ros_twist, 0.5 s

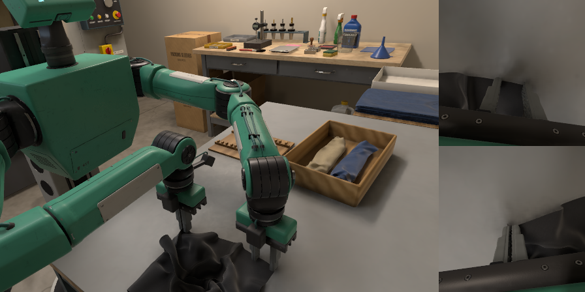R 483 -95 25, 0 -1 -100, 100 -10 0, 3. L 686 -96 14, 0 0 -100, 98 -17 0, 33. Base. Camera 827 -490 514, -45 76 -48, 88 48 -6

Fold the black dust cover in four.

right_twist: {linear: {x: 0.000, y: 0.000, z: 0.000}, angular: {x: 0.00, y: 0.00, z: 0.00}}
right_gripper: {position: 0.005}
left_twist: {linear: {x: 0.009, y: -0.002, z: -0.004}, angular: {x: 0.00, y: -0.02, z: -0.01}}
left_gripper: {position: 0.020}
cmd_vel: {linear: {x: 0.000, y: 0.000}, angular: {z: 0.000}}
